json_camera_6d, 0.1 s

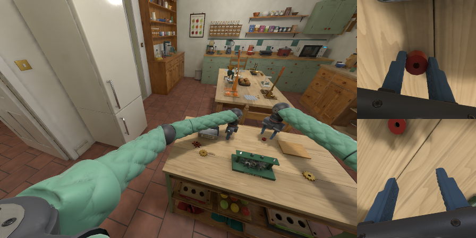R 625 113 857, 0 81 58, 53 49 -69, 53. L 385 139 940, 1 81 59, 58 -49 66, 28. Base. Camera 1499, -1 -81 -59
{"right": {"position": [0.625, 0.113, 0.857], "rotation": [0.845, -0.314, 0.432, 0.534, 0.490, -0.689], "gripper": 0.053}, "left": {"position": [0.385, 0.139, 0.940], "rotation": [-0.816, -0.333, 0.472, 0.577, -0.486, 0.656], "gripper": 0.028}, "base": [0.000, 0.000, 0.000]}

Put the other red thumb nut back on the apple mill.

{"right": {"position": [0.656, 0.115, 0.901], "rotation": [0.740, -0.403, 0.539, 0.673, 0.429, -0.603], "gripper": 0.053}, "left": {"position": [0.383, 0.133, 0.891], "rotation": [-0.728, -0.393, 0.562, 0.686, -0.429, 0.588], "gripper": 0.000}, "base": [0.000, 0.000, -0.001]}
